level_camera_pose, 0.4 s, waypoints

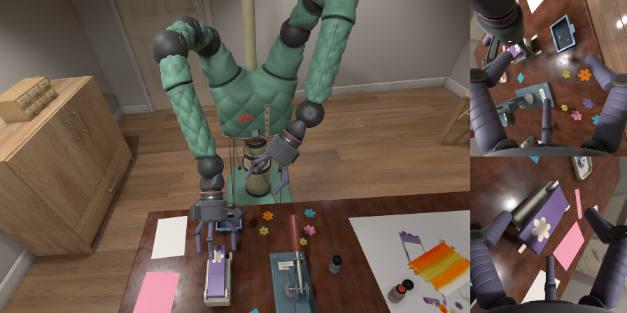R -119 644 329, 0 65 -76, 1 -76 -65, 102. L 16 556 504, -62 71 -33, -9 35 93, 102. Camera 732, -7 66 75, 100 10 0
R470661332500565424501424435102 L504639376438571467491535593102

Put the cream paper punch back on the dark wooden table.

R462647347500565424501424435102
